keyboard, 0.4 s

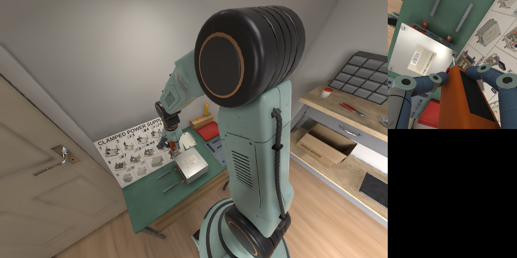R -104 545 393, -3 100 4, -56 -5 83, 32, tips 0 -14 143, 26 15 145, -25 14 145. Base. Camera 769, 0 73 68, 100 0 0

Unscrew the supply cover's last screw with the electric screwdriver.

> r5 x15
